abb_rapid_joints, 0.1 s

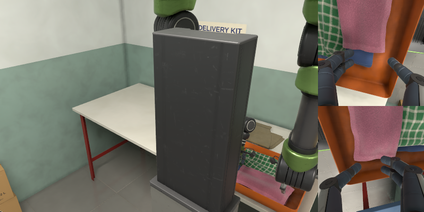R joints -9 -3 86 5 -112 10, 398 -166 894, 17 0 -99, 99 -1 17, 40, tips 0 -29 145, 12 28 147, -12 28 147. L joints -25 1 81 12 -108 25, 395 64 891, 19 0 -98, -98 1 -19, 70, tips 0 44 145, 12 -43 147, -12 -43 146. Torso joints 843. Base. Camera -597 -294 1704, 68 60 -43, 65 -76 -2
T_ROB_R: MoveAbsJ [-8.9,-3.0,85.5,5.1,-112.3,10.2], vmax, fine, tool0;
T_ROB_R: g_MoveTo 39.8;
T_ROB_R: Set_thumb [0.0,-29.0,145.4];
T_ROB_R: Set_index [11.5,28.1,146.7];
T_ROB_R: Set_middle [-11.5,27.8,146.6];
T_ROB_L: MoveAbsJ [-24.6,0.6,81.2,12.2,-108.3,25.2], vmax, fine, tool0;
T_ROB_L: g_MoveTo 69.8;
T_ROB_L: Set_thumb [0.0,44.1,145.2];
T_ROB_L: Set_index [11.5,-42.7,146.5];
T_ROB_L: Set_middle [-11.5,-43.1,146.3];
Set_torso [842.7];
Set_base [0.0,0.0,0.0];

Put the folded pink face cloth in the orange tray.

T_ROB_R: g_MoveTo 40.1;
T_ROB_R: Set_thumb [0.0,-28.7,145.3];
T_ROB_R: Set_index [11.5,28.2,146.7];
T_ROB_R: Set_middle [-11.5,28.3,146.5];
T_ROB_L: MoveAbsJ [-24.0,-0.1,84.0,11.0,-108.7,24.7], vmax, fine, tool0;
T_ROB_L: g_MoveTo 69.9;
T_ROB_L: Set_thumb [0.0,43.8,145.2];
T_ROB_L: Set_index [11.5,-43.0,146.5];
T_ROB_L: Set_middle [-11.5,-43.5,146.3];
Set_base [0.0,0.1,0.0];
